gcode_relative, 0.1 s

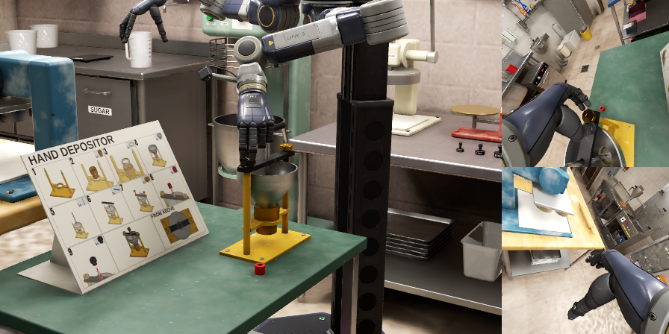R 483 -238 1196, 0 0 -100, 100 0 0, 96, tips 15 -12 123, 21 106 124, 4 106 125, -13 107 122, -28 104 102. L 364 498 1010, 1 0 -100, -18 -98 -1, 33, tips 15 -22 124, 24 -70 125, 6 -70 125, -10 -40 60, -21 -40 55. Base. Camera 764 2041 1419, -25 -93 -26, -97 26 0

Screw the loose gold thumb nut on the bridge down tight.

T2 G91 G1 X0.0 Y0.0 Z0.0 A-0.1 B0.1 C10.3 S33.1
T2 M100 (index) -1.0 -1.2 0.0
T2 M100 (ring) 0.0 -0.8 1.4
